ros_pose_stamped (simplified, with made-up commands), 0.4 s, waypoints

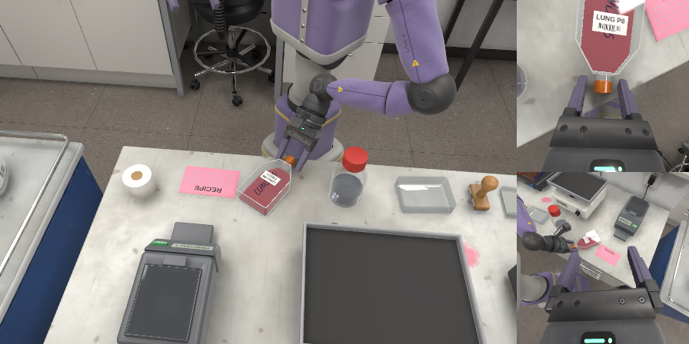R 289 -53 343, 28 85 -45, 96 -21 20, 68. L 214 152 23, 63 15 -76, 23 -97 0, 44. Camera 640 556 733, -39 -47 -79, -77 64 0
right_pose: {position: {x: 0.2895, y: -0.0531, z: 0.3428}, orientation: {x: -0.630, y: -0.572, z: -0.457, w: 0.259}}
right_gripper: {position: 0.0680}
left_pose: {position: {x: 0.2142, y: 0.1517, z: 0.0230}, orientation: {x: -0.933, y: -0.108, z: -0.341, w: 0.038}}
left_gripper: {position: 0.0435}

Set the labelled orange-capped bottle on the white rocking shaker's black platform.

right_pose: {position: {x: 0.2888, y: -0.0535, z: 0.3432}, orientation: {x: -0.630, y: -0.572, z: -0.457, w: 0.259}}
left_pose: {position: {x: 0.2143, y: 0.1515, z: 0.0236}, orientation: {x: -0.933, y: -0.108, z: -0.341, w: 0.037}}
left_gripper: {position: 0.0146}
